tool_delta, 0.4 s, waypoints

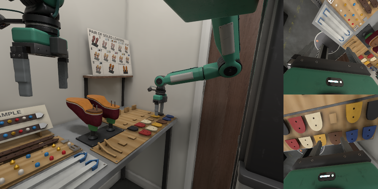R 127 275 889, 0 100 0, 54 1 84, 65. L -227 52 336, 0 100 0, 7 0 100, 110. Base. Camera 353, 1 18 98, 100 -5 0

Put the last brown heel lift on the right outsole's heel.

R492519516500500500500 L500500500 B500500500
